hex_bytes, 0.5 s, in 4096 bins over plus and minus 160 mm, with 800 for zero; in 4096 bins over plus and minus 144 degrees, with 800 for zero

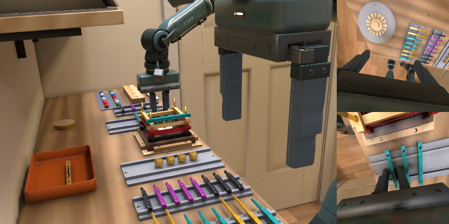R -40 306 895, 0 100 0, -96 0 -29, 22. L 82 120 298, 0 100 0, -28 0 96, 110. Base. Camera 322, -2 32 95, 100 6 0

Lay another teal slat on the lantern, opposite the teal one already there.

8028017F48018007FCFFF800800800800800800000800800800
